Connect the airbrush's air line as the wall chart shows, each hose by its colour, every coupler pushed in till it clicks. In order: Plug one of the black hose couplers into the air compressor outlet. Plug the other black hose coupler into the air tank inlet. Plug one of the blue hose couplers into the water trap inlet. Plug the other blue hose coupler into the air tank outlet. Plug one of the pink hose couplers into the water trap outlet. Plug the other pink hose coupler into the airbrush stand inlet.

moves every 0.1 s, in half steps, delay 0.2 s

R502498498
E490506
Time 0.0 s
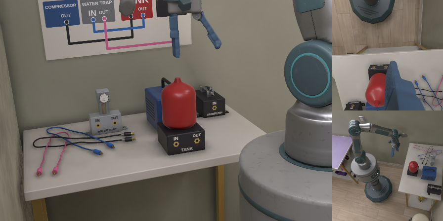C519 R505567543501600500400501507090e558458478

E465520
E436536
E416547
E419546
E443532
hold
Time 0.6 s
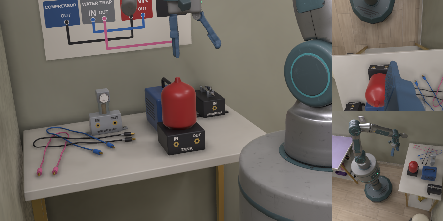C519 R505567543501600499400501507090e558458478

hold
hold
hold
hold
hold
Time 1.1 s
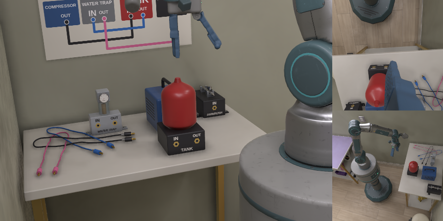C519 R505567543501600499400501507090e558458478

E502501
E517510
E545527
E580548
E613567
E634580
E642584
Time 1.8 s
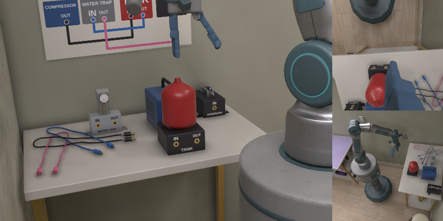C519 R505567543501600499400501507090e558458478

E633579
E609565
E573544
hold
hold
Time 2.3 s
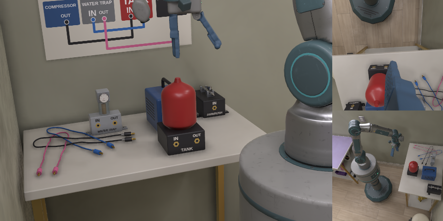C519 R505567543501600499400501507090e558458478

hold
hold
hold
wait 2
B503505500
B509516500
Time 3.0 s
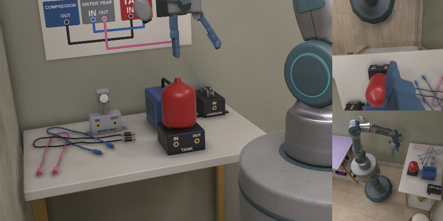C519 R505567543501600499400501507090e558458478

B517529500
B524541500
B529549500
B530553500
B529550500
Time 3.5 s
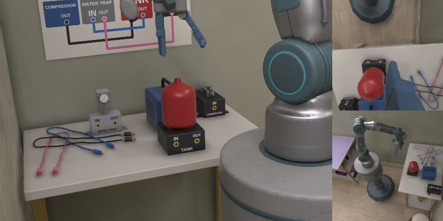C519 R491567553501600500400501507090e544458488

B524542500
B518531500
B510517500
hold
hold
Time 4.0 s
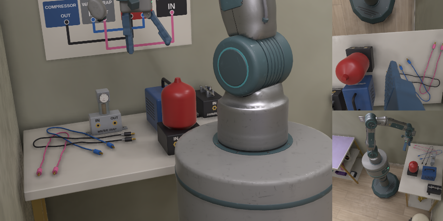C519 R472567565501600499400501507090e526458499

hold
hold
hold
hold
hold
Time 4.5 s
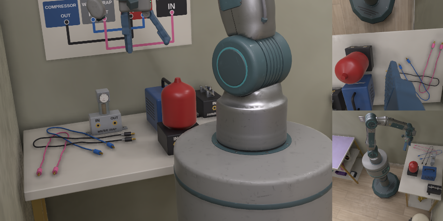C519 R472567565501600499400501507090e526458500

R502498498
R502508498e498510502
R502522498e498526502
R502538498e498540502
R502548498e496546504
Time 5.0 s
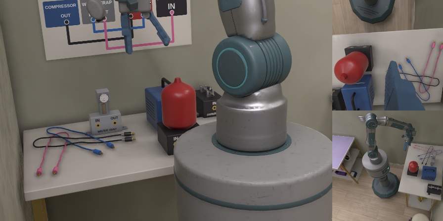C519 R473569565501600499400501507090e526460500

R502552498e496546504
R502548498e498546502
R502544498e498546502
R502542498e500546500
R502542496e500546500
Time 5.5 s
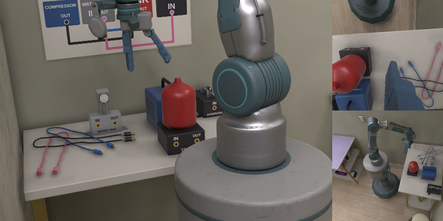C519 R473581565501600499400501507090e525469501

R502542498e500546500
R502542498e500546502
R502542498e498546502
R502538498e500544500
R502524498e504540496
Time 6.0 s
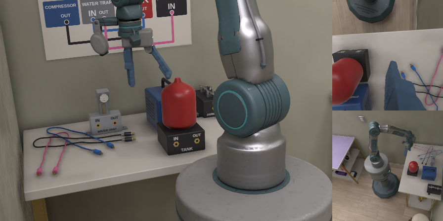C519 R473593565501600499400501507090e525483501

R502510498
hold
hold
hold
hold
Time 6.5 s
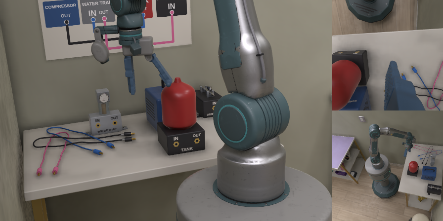C519 R472597565501600500400501507090e526488500

R504498500500500500492
R503506510500498496500
R502518524499494488470
R499538550501490478500
R498552572500486470472
R499562586501482464500
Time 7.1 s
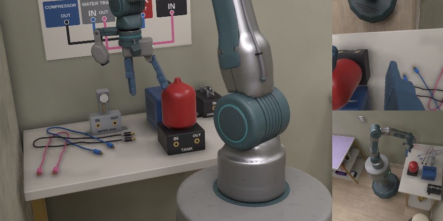C519 R473599568506600499400506504060e520490506

R500564590504480462466
R504566590505480462500
R508566591506482462478
R519566590508482463500
R530564584511482463500
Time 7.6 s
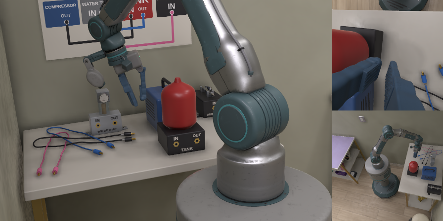C519 R472614588533594502406533490012e504502525

R541556571511482467500
R546548557509484473500
R541530539506490481500
R530516522505494489500
R514504508
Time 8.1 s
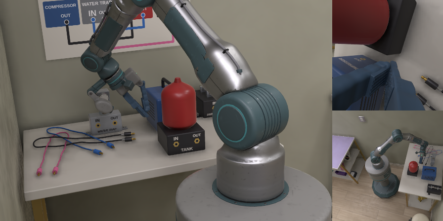C519 R481631609560579514424561480000e491522542

R508500500502498499500
hold
hold
hold
R501496498
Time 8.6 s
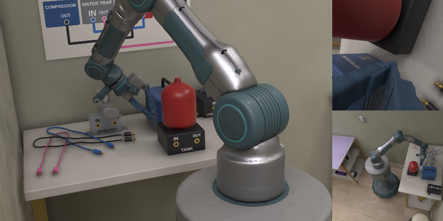C519 R483632611562577517426564480000e491522543

hold
R501494496
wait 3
R510508501
R519520505
R527532507
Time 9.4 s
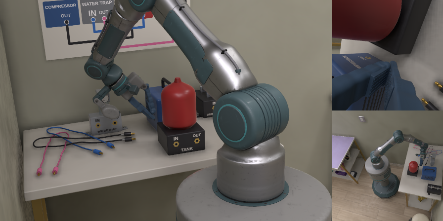C519 R484632611562577517426564480000e491522543

R529534508
R528534505
R528528505
R524524504502500501500
R521518499
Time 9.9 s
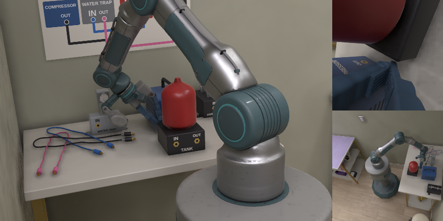C519 R490640613562577517426564480000e491525546

R515512492
R510504486
R508498479
R506496477
R510496470
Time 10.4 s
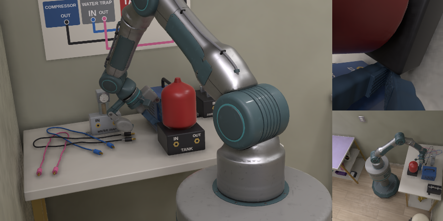C519 R493644612562577518426564480000e492525547

R512498464
R515498463
R514500465
R515498469
R514498473
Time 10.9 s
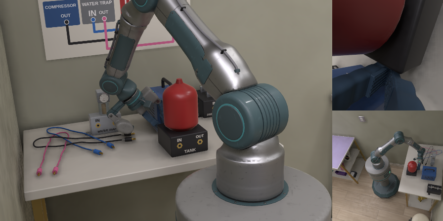C519 R494644608562577518426564480000e493523545

R511500482
R507500491
R498492499
R489482503
R476468504
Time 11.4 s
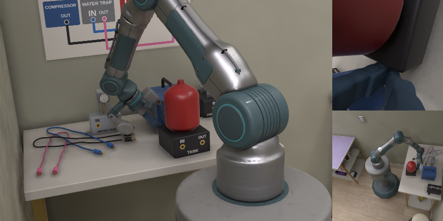C519 R494643606562577518426564480000e493522544

R466462503
R463454500
R461452498
R469458498
R480472497
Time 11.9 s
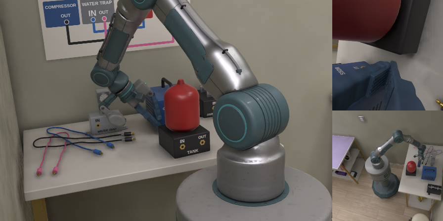C519 R487635606562576517426564480000e492521542

R492486498
hold
R501496498
hold
hold
E493498
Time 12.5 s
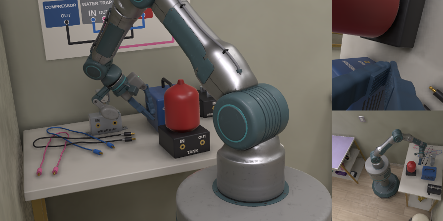C519 R483631606562576517426564480000e491520540

E471492
E438484
E402475
E374468
E359464
E359464
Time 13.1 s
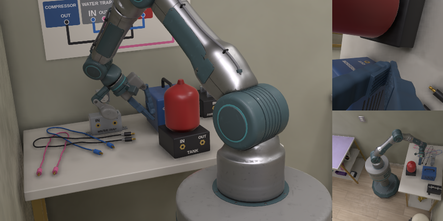C519 R483631606562576517426564480000e491520540

E374468
E404475
E441485
hold
hold
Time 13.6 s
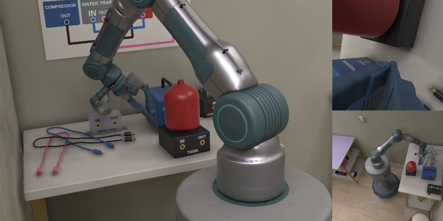C519 R483631606562576517426564480000e491520540

hold
hold
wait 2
R498496497500506507500
R492492495500514514510
R484488494499526524507
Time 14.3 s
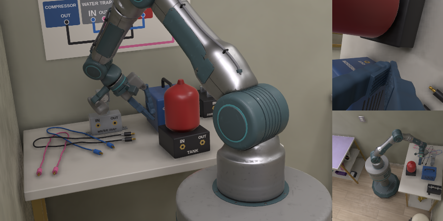C519 R483631606562577517426564480000e491519540

R476486490499534533509
R472488492502542537500
R470488496505546538507
R470494503505548536500
R470498509506550535504
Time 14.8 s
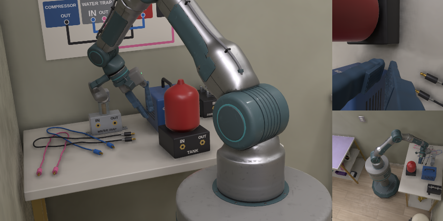C519 R477628605544590504410544503011e497516540

R473506511508552531500
R471510515509552528503
R470512515512552526500
R470514518512554527503
R474514519514554525500
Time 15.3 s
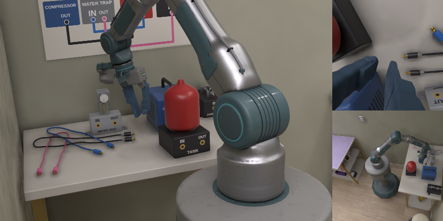C519 R470630608520598496411520542018e501515542

R474516520517554523500
R473516521520552520500
R472516521521552519500
R473518523522552517500
R474522524524552515503
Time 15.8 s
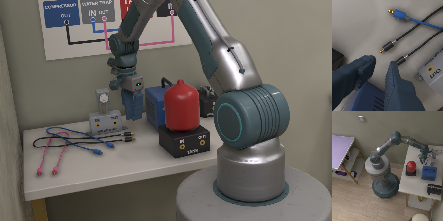C519 R463634613500600505439496579021e503514543

R475528522524552512500
R478530522523550510500
R485528515520538507500
R490520510515524503500
R497508503507512502500
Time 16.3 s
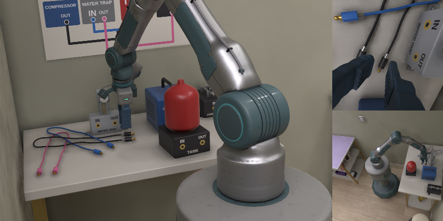C519 R456642620496596528485472595024e499517542

R500500500
hold
hold
R504506499500502500496
R507516502502502499493
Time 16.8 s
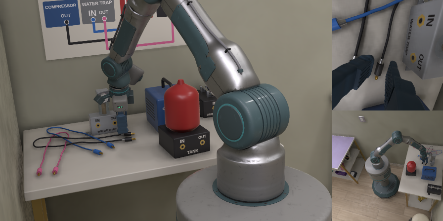C519 R455644621497595532493467594024e497518543

R508524503501502497500
R508528503499502498500
R506528504
R503522507
R502516506
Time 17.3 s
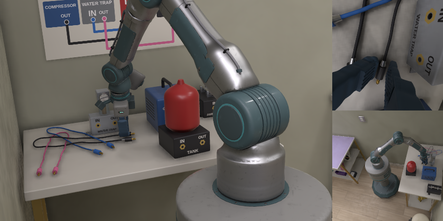C519 R456651622499595532494468594017e496521546

R501510504
hold
R501510504503500501483
hold
hold
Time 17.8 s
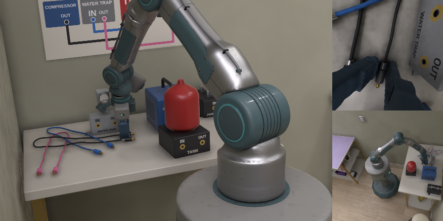C519 R456652622499595532494468595016e495523547

hold
R501506504
R501500502
R503490501
R503470497500500500500
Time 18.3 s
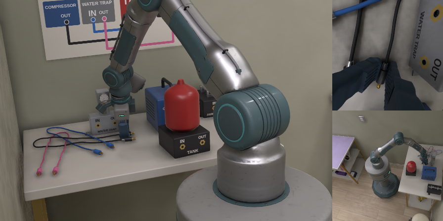C519 R456652623499594533494467594012e495523547

R501450493
R501446491
R501458493
R502478495
hold
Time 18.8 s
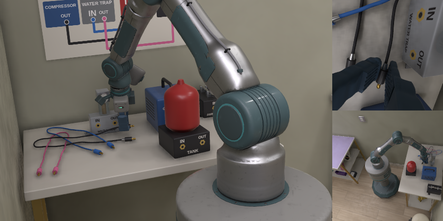C519 R456644622499594533494467594012e497519544

R501496497
hold
hold
E508502
E530507
E562516
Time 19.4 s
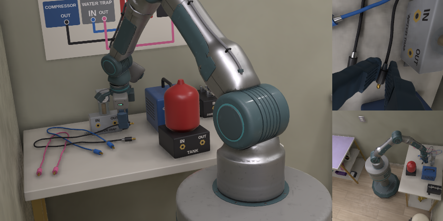C519 R456643622499595533494467594012e498517542

E598525
E626532
E641536
E641536
E625532
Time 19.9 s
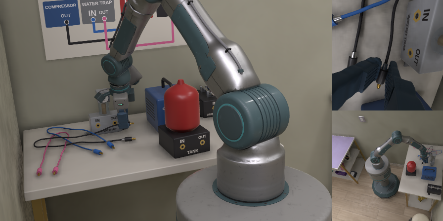C519 R456643622499595533494467594012e498517542

E596524
E559515
hold
hold
hold
